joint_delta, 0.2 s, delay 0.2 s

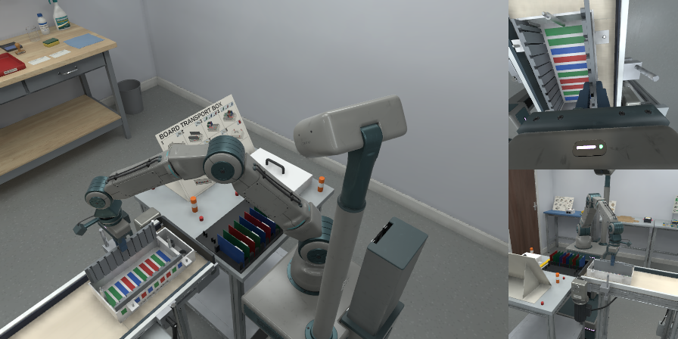R joints -36 37 7 78 -4 65 -48, 510 385 172, 0 0 -100, 100 3 0, 11. Torso joints 563. Base. Camera -283 635 1090, 52 -56 -65, -73 -68 -1

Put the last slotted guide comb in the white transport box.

R499509500501499490501489 B500500500
